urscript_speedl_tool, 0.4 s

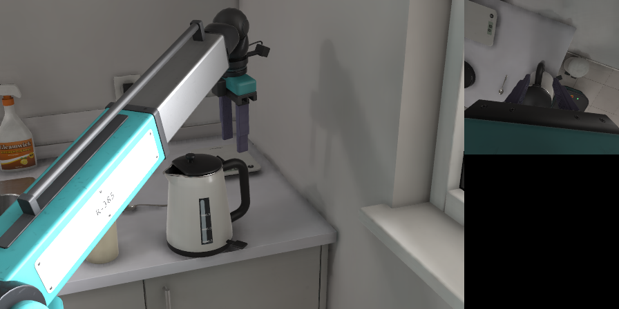R -6 512 1313, 1 99 12, 47 10 -87, 60. Camera 756, -1 38 92, 100 2 0

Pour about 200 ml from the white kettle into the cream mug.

speedl(in_tool([-0.002, -0.020, 0.043, 0.00, 0.00, 0.00]), a=5)
rq_move(135)
